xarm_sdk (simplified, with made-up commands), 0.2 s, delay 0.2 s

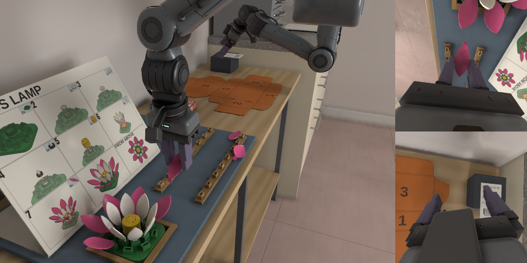R 494 -309 133, 60 -11 -79, 27 -90 33, 94. L 177 595 121, 1 -17 -99, 100 1 1, 31. Base. Camera -158 1121 512, 43 -78 -46, -88 -48 0
right.set_servo_cartesian([493.5, -308.9, 132.7, 157.1, -31.0, 28.9])
right.set_gripper_position(850)
left.set_servo_cartesian([176.8, 594.6, 121.4, 179.7, 9.9, 90.5])
left.set_gripper_position(277)
base.move(0.0, 0.0, 0.0)

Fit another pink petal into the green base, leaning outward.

right.set_servo_cartesian([493.7, -309.2, 132.9, 157.1, -31.0, 28.9])
left.set_servo_cartesian([125.9, 664.6, 104.5, 180.0, 11.1, 49.2])
left.set_gripper_position(257)
base.move(-0.1, 0.0, 0.0)
